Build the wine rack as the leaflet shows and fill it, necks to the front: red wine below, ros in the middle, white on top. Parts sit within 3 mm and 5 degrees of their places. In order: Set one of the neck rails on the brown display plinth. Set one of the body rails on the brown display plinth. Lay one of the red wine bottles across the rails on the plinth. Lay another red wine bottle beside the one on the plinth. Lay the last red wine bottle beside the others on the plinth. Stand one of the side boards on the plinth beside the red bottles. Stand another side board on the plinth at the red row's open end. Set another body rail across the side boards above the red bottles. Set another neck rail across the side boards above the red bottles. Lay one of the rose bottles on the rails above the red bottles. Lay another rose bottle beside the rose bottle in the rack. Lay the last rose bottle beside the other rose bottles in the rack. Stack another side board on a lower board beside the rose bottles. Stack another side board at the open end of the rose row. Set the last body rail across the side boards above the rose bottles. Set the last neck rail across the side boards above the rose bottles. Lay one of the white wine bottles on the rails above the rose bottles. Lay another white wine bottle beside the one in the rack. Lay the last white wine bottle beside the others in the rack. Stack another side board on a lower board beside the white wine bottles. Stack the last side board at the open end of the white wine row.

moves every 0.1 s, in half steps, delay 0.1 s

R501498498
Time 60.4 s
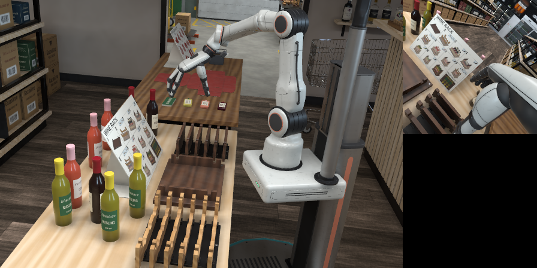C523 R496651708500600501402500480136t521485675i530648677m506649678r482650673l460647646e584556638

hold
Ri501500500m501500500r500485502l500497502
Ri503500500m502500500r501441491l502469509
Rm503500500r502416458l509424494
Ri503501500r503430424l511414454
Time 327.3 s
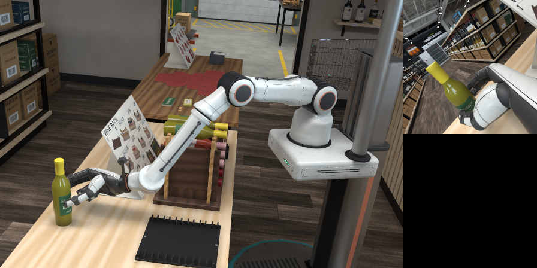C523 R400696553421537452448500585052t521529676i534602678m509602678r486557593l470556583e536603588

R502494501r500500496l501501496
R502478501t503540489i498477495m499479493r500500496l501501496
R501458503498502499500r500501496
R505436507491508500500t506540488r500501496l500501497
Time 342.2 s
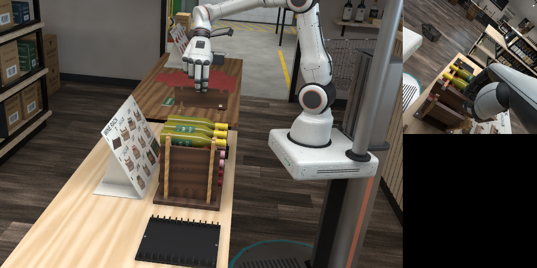C523 R508626656500600499489499401005t522553676i534580678m508580678r485561579l469559572e592533640

hold
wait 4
R502498501
hold
hold
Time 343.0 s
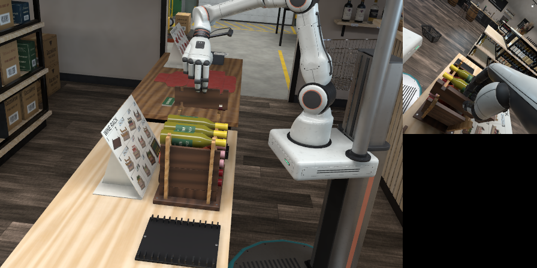C523 R508626657500600498489498401005t522553676i534580678m508580678r485561579l469559572e591533640

hold
R500512500501498503500
R498526499499496506500t504537483
R498530499
R500524500
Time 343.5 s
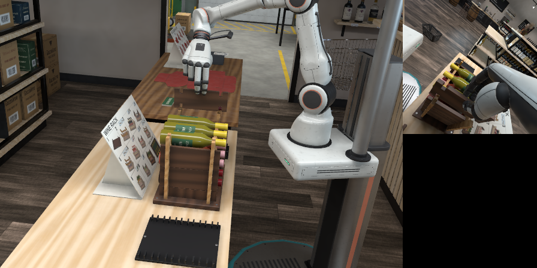C523 R508629657498600498491498400005t522553676i534580678m508580678r485561579l469559572e590533640

R503522499
R503524499
R503526499
R502524501
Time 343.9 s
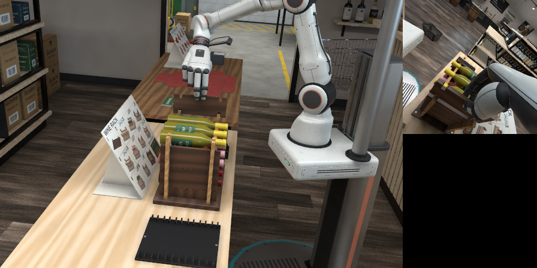C523 R507635657498600498491497400005t522553676i534580678m508580678r485561579l469559572e589534641

R503522499
R501518498
R501512498
hold
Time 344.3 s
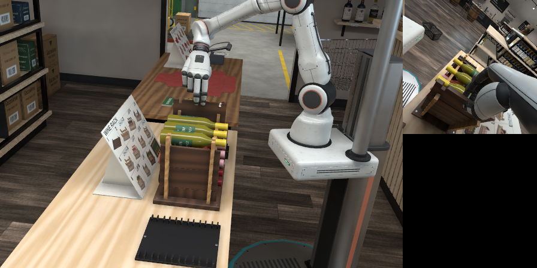C523 R507641657498600498491498400005t521553676i534580678m508580678r485561579l469559572e587534642

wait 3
Rt503533486i496482492m499482490
Rt501515495i498492497m500492496
Rt500499500i501500500m501500500
Ri501501500m500501500
Rt500499500i500502500m500502500
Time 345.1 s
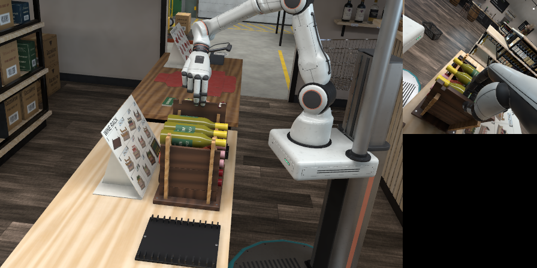C523 R507641656497600498491497400008t521551676i534581678m509581678r485561579l469559572e587534642

Rt500499500i499502500m499502500
Rt500497500i500504500m500504500
Rt500494500i500505500m500506500r500498506l501498505
Rr500498505
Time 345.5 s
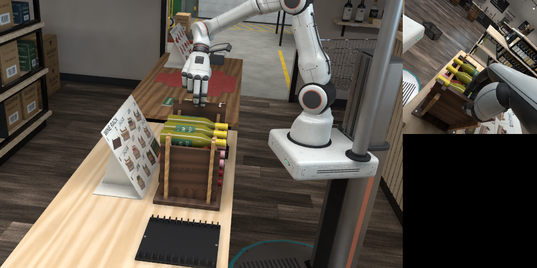C523 R507641656497600498491497400014t521549676i534584678m508584678r485561579l469559572e587535643

Rt500497500i500503500m501503500r500497509l501497508
Rr500500505l500499505
R502486501r500501505l500500504
R502468501m500499500r500499506l501500505
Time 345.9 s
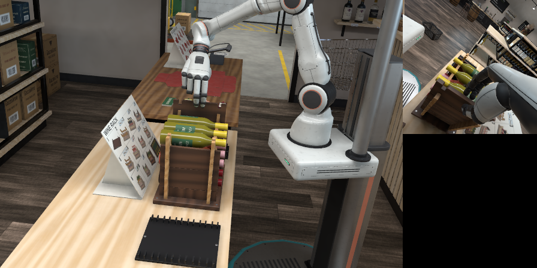C523 R507641656498600498491497400022t521545676i534588678m509588678r485559589l469556581e587535643

R505454503500504500500t500502500i500499500r500498504l501499503
R510450512499508502500t500499500i500500501r500498503l501499502
R521458529498520504500t500502500i500499500m500499500
R534474547495536506500t501508498i499496498m500496498r500500497l501501498
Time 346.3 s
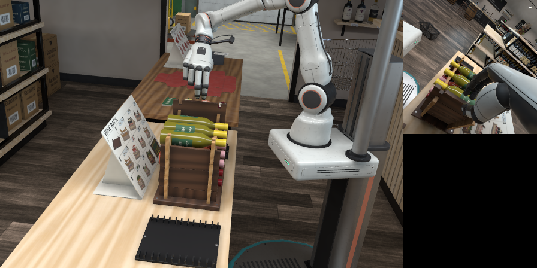C523 R509631659496600498486497401022t521545676i534588678m509587678r486557594l469555584e591533641

R543500556492546507500t500501500i500499499m500500501r501500500l501500500
R545526557495550506500t500502500i500498500m500499500r500500499l501500500
R540552553496552503500t500504499i500497500m500497499r500501497l500501497
R537572546497554501500t500497501i500501501m500501500r500500499l500500499
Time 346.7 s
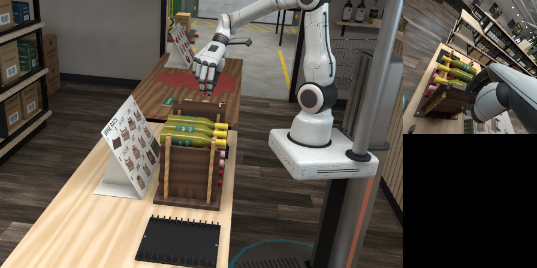C523 R517634671490599495452491413016t521548676i534585677m509586678r486557593l470555584e601530639

R537582546500554500500t500496501r500500502l500500502
R538580549501554498500r500500503l500500503
R539576550501554498500r500500502l500500502
R541576551501552498500
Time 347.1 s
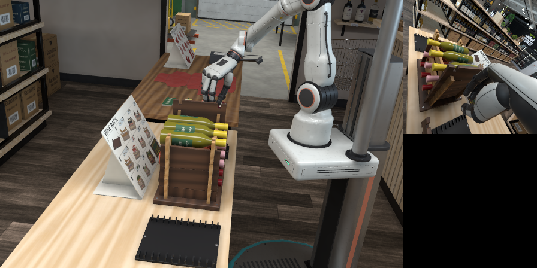C523 R525651682489599496421489440020t521546676i534587678m509587678r486557593l469556584e604530640

R542576549501554498500l501500500
R540576545502554496500
R538572544504552493500
R536566544504552493500
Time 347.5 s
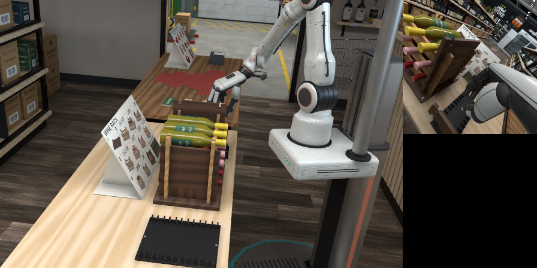C523 R534668693491600498403491477020t521546676i534587678m509587678r486557594l470556585e604531645

R532562535504546493500
R526560525502536492500
R517552515503522495500
R508540506504508497500
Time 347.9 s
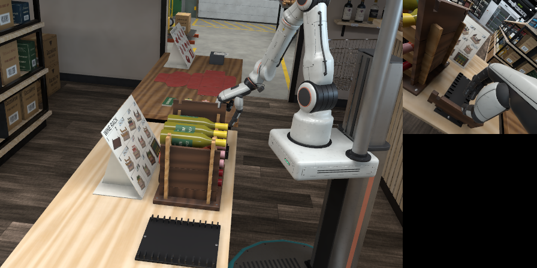C523 R541682701496600499400496509020t521546676i534587678m509587678r486557594l470556584e603533651

R501524498
hold
hold
hold
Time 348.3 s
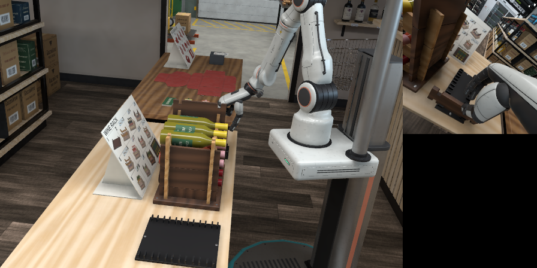C523 R541686701497600500401497510020t521546676i534587678m509587678r486557594l470556584e601535655

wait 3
R498500499
hold
hold
R501514498
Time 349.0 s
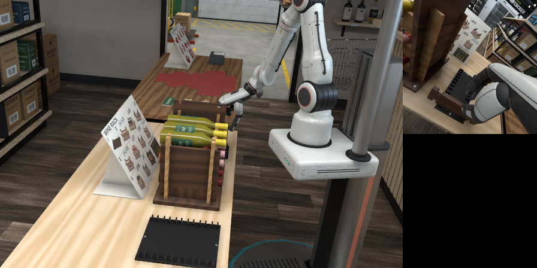C523 R541686701497600500401497510020t521546676i534587678m509587678r486557594l470556584e600535655

R504528497
R504530497
R503524499
R501522498
